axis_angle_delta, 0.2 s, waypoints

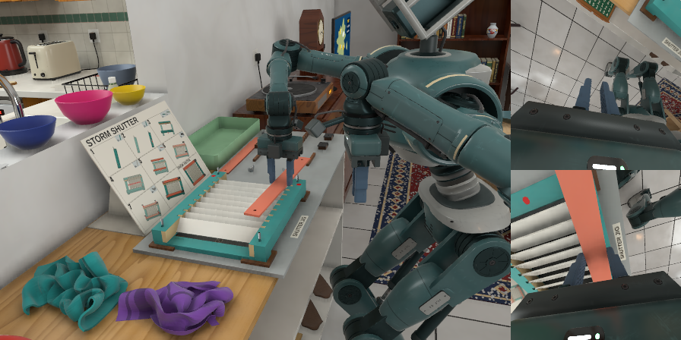R 381 -29 125, 0 0 -100, -91 42 0, 39. L 255 330 253, 0 0 -100, -8 -100 0, 18. Base. Camera 430 1059 616, 2 -92 -39, -100 1 -5

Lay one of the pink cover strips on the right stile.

right position: 0.0 -0.1 0.0; rotation: 0.91 -0.40 -0.13 0.1; gripper: 0.0
left position: 0.0 -0.1 0.0; rotation: 0.81 0.55 -0.20 0.1
base: 0.2 1.1 3.7
